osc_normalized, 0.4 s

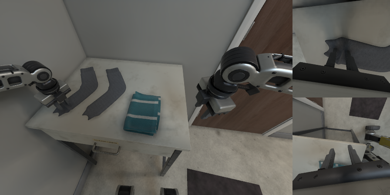R 373 -186 237, 14 -2 -99, -97 -22 -13, 40. L 437 416 140, 6 12 -99, 91 -42 0, 26. Base. Head 3 49. Camera 118 4 587, 66 3 -75, 5 -100 0

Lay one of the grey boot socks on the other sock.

[0.000, 0.000, 0.000, 0.000, 0.000, 0.000, 0.28, 0.025, -0.001, 0.075, 0.001, -0.004, -0.002, 0.84, 0.000, 0.000, 0.000, 0.000, 0.000]
